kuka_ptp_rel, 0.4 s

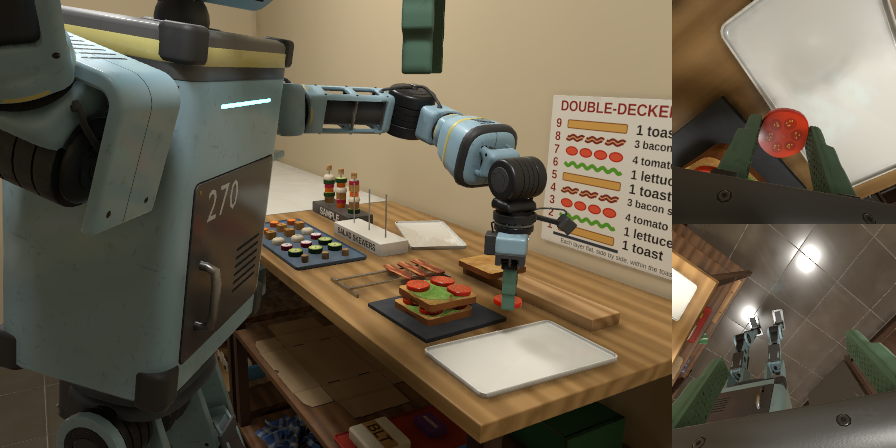R joints -11 142 48 102 -41 92 -135, 360 -240 467, 0 0 -100, 0 -100 0, 110. L joints 98 45 -107 96 87 -73 45, 474 254 78, 1 0 -100, -12 -99 0, 42. Torso joints 509. Base. Camera 403 -729 457, -23 94 -25, 97 23 0

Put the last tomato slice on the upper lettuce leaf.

R: PTP_REL {A1 0.18, A2 -0.02, A3 0.05, A4 -0.01, A5 0.03, A6 0.09, A7 0.02}
L: PTP_REL {A1 2.93, A2 13.69, A3 -2.07, A4 20.56, A5 -4.31, A6 -1.66, A7 7.81}
L: GRIP(40.3)
